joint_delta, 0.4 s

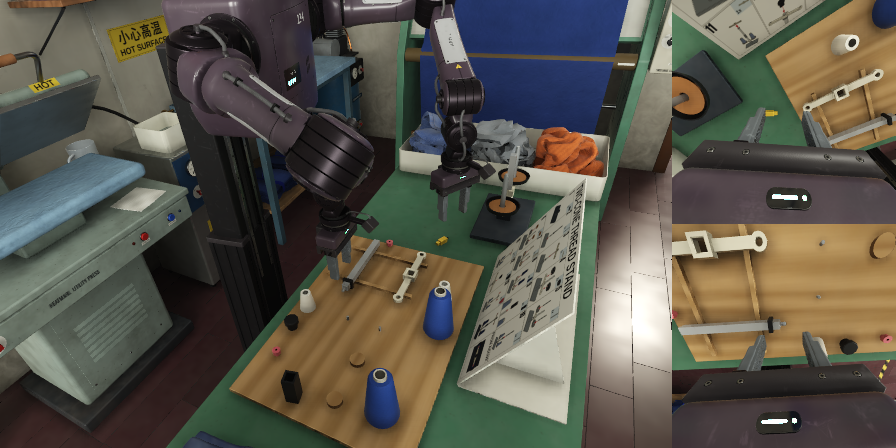R joints 76 28 -127 123 -58 -33 6, 230 -115 104, 0 0 -100, -13 -99 0, 52. L joints 91 21 -121 93 -59 -1 -61, 458 85 157, 0 0 -100, -67 -74 -1, 52. Torso joints 912. Base. Camera 532 -823 756, -32 76 -57, 94 33 -9

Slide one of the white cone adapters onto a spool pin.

R501495505491497509500500 L498501498489504506490500 B448471418
